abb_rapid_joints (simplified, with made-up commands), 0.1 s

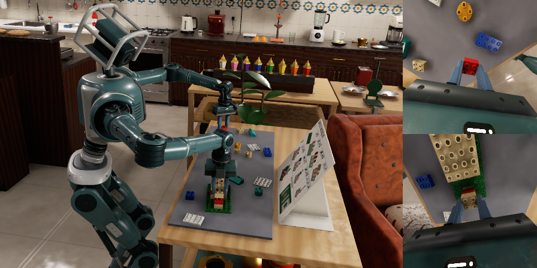R joints 98 74 -105 110 -91 82 -40, 406 -366 84, 0 0 -100, 97 -26 0, 30. L joints 93 34 -101 71 -84 82 -38, 566 223 90, -1 0 -100, -97 -26 1, 30. Torso joints 371. Base. Camera 93 -1508 811, 19 90 -39, 98 -19 3
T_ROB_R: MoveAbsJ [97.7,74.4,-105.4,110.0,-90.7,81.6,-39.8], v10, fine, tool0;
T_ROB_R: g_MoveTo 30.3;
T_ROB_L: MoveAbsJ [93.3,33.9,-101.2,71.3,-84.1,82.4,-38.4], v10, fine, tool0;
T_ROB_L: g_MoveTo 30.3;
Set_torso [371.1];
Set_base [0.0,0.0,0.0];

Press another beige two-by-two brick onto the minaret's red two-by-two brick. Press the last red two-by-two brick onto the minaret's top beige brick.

T_ROB_R: MoveAbsJ [96.7,74.2,-105.7,109.8,-91.2,80.4,-39.9], v80, fine, tool0;
T_ROB_R: g_MoveTo 19.7;
T_ROB_L: MoveAbsJ [93.3,33.8,-101.2,71.3,-84.1,82.4,-38.5], v10, fine, tool0;
T_ROB_L: g_MoveTo 19.9;
Set_base [0.0,-0.1,0.0];
